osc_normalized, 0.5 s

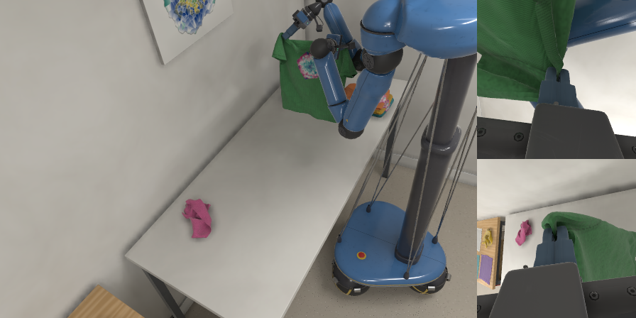R 612 -149 1327, 61 53 -59, 19 -82 -54, 4. L 339 -128 1326, -2 -91 -41, 0 -41 91, 2. Base. Camera -183 1249 2086, 49 -55 -68, -83 -54 -16

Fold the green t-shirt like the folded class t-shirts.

[-0.004, -0.002, -0.299, 0.000, 0.000, 0.000, 0.88, 0.002, -0.003, -0.300, 0.000, 0.000, 0.000, 1.00, 0.000, 0.000, 0.000]
